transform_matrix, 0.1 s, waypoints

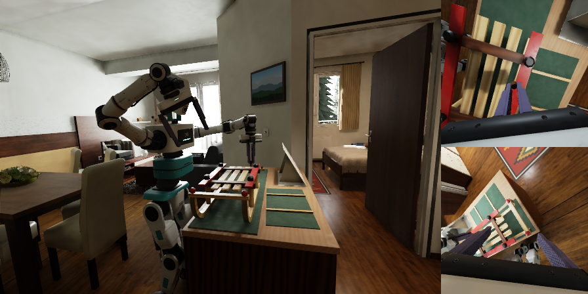R 407 -436 445, 26 32 -91, -60 -69 -41, 128. L 554 54 235, -1 0 -100, 88 48 -1, 14. Base. Camera 772 -1167 504, -32 94 -14, 95 31 -5
right matrix: 0.759 -0.596 0.262 0.407 -0.651 -0.687 0.322 -0.436 -0.011 -0.415 -0.910 0.445; gripper: 0.128
left matrix: -0.480 0.877 -0.007 0.554 0.877 0.480 0.000 0.054 0.004 -0.006 -1.000 0.235; gripper: 0.014
base: 0.000 0.000 0.000

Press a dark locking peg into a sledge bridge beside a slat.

right matrix: 0.756 -0.599 0.263 0.407 -0.654 -0.686 0.317 -0.434 -0.010 -0.412 -0.911 0.445
left matrix: -0.468 0.884 -0.006 0.555 0.884 0.468 -0.007 0.046 -0.003 -0.009 -1.000 0.233; gripper: 0.000
